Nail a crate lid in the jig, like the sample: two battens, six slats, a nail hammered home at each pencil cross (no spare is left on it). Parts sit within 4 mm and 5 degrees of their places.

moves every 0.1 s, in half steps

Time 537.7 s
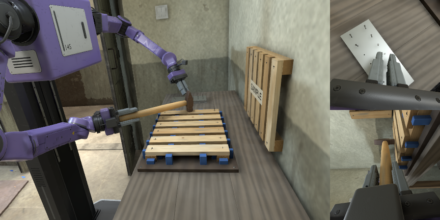C521 R471576440593500538506599486030e403546342 L525587524535581454421500439013e443492575

R533500513
hold
hold
hold
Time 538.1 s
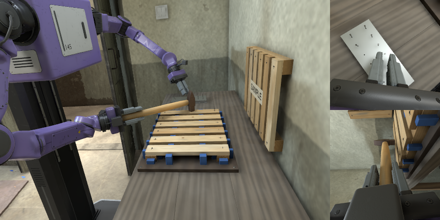C521 R475576441593500538506599486030e405548344 L525587524535581454421500439013e443492575

hold
R502498501498500499470
hold
hold
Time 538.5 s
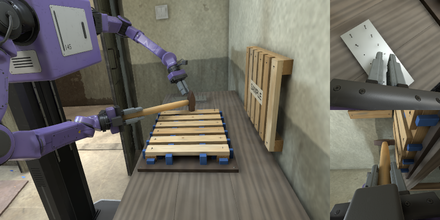C521 R475576441593500538506599485025e405548344 L525587524535581454421500439013e443492575

hold
hold
R500500500
R500480500
R500446500501500498500
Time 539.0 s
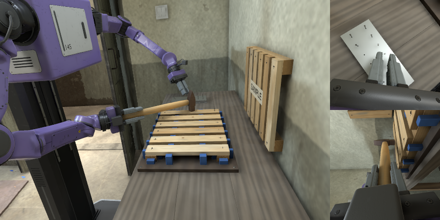C521 R475575441593501538505599485025e405547344 L525587524535581454421500439013e443492575

R500430500
R500440500
R500464500
R500484500
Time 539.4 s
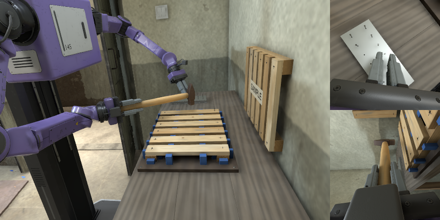C521 R475567441592502538504599485025e405546341 L525587524535581454421500439013e443492575

hold
hold
hold
R517474507505510489500
R535454516510520482500
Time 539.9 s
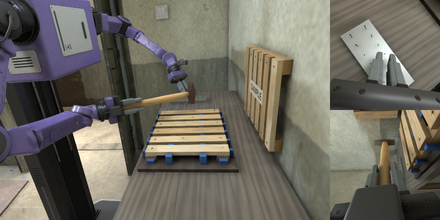C521 R476565442593500536505599485025e405546342 L525587524535581454421500439013e443492575

R549436524512528475500
R553430529514530473500
R553428529512530475500
R551430525511528476500
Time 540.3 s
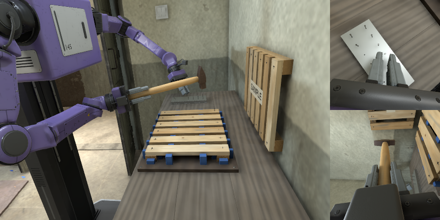C521 R485555446597487519515598490025e406553354 L525587524535581454421500439013e443492575

R536448518510520482500
R529494510505510496500
R557634512496502541500
R581738512490500575500
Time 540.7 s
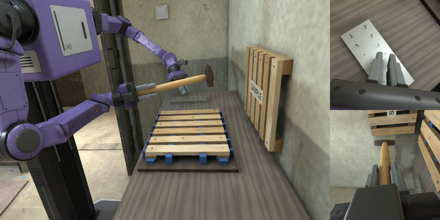C521 R492560449599494513508599490025e408556362 L525587524535581454421500439013e443492575

R535614505495500533500e499506523
R466402494505500465500
R430324489507498444500
R452368492508500457500
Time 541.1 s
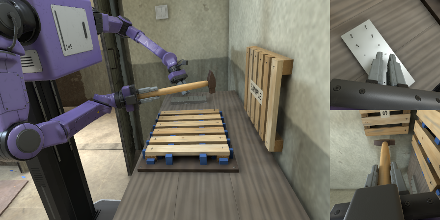C521 R490556448599489513513599490025e407556363 L525587524535581454421500439013e443492575

R521578502499500519500
R571720510492500569500
R537608506495500533500
R467398495505500465500
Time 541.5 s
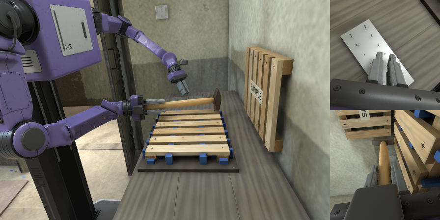C521 R497572449599503512498599488025e409557367 L525587524535581454421500439013e443492575

R429320490507500444500
R452370489507500461500
R521578502498500525500
R573720511492500569500
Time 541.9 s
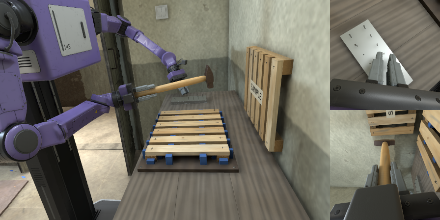C521 R492561448599494513507599490025e407556363 L524586524536581454421500439013e443492575

R539608507496500531500
R467400495506500463500
R430320489507498444500
R452368489506500463500
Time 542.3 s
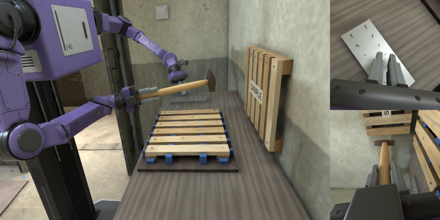C521 R490556448598487513514599490025e408557363 L525587524535581454421500439013e443492575

R522578500496500527500
R571720510490500571500
R539608507496500531500
R466398496506500463500
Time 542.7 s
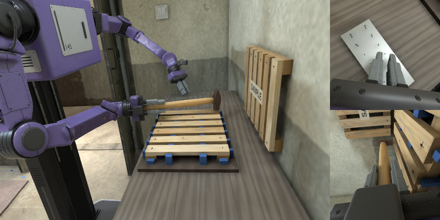C521 R497573449599503512498599488025e409557367 L525587524535581454421500439013e443492575

R430320489508500445500
R451368491508500464500
R522578500498500525500
R573718511490500571500
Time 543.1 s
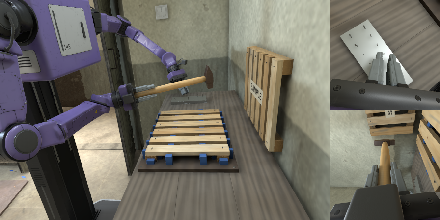C521 R491562448599494513507599490025e407556363 L524586524536581454421500439013e443492575

R540608505495500533500
R467396495505500465500
R430320489508498445500
R443344488507500454500
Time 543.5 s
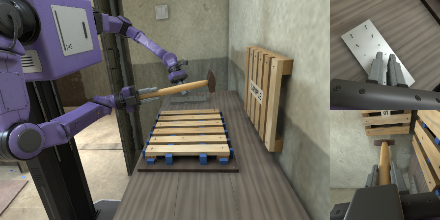C521 R490556448598488513513599490025e408556363 L525587524535581454421500439013e443492575

R470428494
R491472499
hold
R500494500502500494500
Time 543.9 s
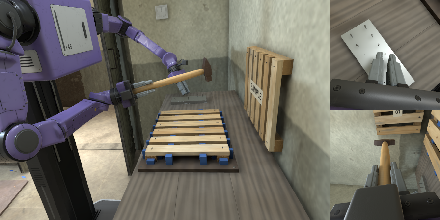C521 R488551448598484513517598491025e407556362 L525587524535581454421500439013e443492575

hold
R497494498501500491500
hold
hold
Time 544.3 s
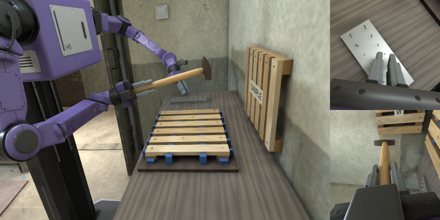C521 R488551448598482513519598491025e407556362 L525587524535581454421500439013e443492575

hold
hold
hold
R498494499502500494500
